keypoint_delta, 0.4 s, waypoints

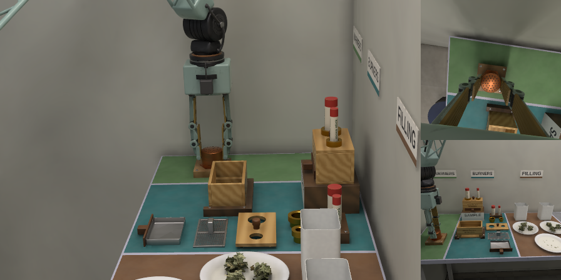R -31 644 1764, 0 100 0, 100 0 -8, 56. Camera 706, -2 33 94, 100 5 0

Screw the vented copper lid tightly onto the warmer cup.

R500500499495500536506500467
